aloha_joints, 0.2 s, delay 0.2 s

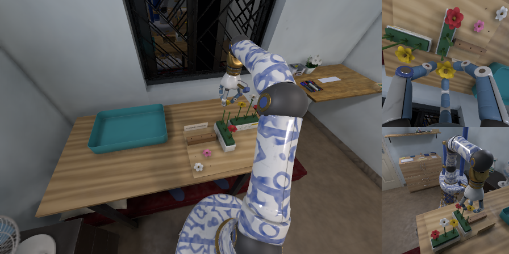R joints 8 37 22 61 -12 85 -85, 608 34 258, -1 1 -100, -10 99 1, 38, tips 0 -28 146, 23 13 146, -24 14 145. Torso joints 475. Base. Camera 18 158 717, 66 6 -75, 9 -100 0
[0.144, 0.645, 0.379, 1.056, -0.216, 1.484, -1.489, 0.27, 0.000, -0.028, 0.146, 0.023, 0.013, 0.146, -0.024, 0.014, 0.145, 0.475, 0.000, 0.000, 0.000]

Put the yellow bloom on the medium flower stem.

[0.146, 0.676, 0.375, 1.029, -0.226, 1.473, -1.507, 0.16, 0.000, -0.022, 0.144, 0.015, 0.009, 0.143, -0.018, 0.009, 0.143, 0.475, 0.000, 0.000, 0.000]
